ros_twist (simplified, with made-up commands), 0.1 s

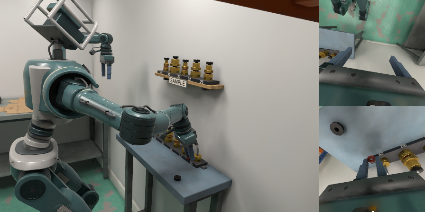R 485 -344 62, 34 -4 -94, 12 99 1, 22. L 302 286 313, 0 0 -100, 0 100 0, 110. Base. Camera -48 -1029 494, 46 85 -25, 88 -47 6

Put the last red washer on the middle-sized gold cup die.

right_twist: {linear: {x: 0.145, y: 0.051, z: 0.142}, angular: {x: 0.00, y: 0.00, z: 0.40}}
right_gripper: {position: 0.000}
left_twist: {linear: {x: 0.000, y: 0.000, z: 0.000}, angular: {x: 0.00, y: 0.00, z: 0.00}}
left_gripper: {position: 0.110}
cmd_vel: {linear: {x: 0.000, y: 0.000}, angular: {z: 0.00}}
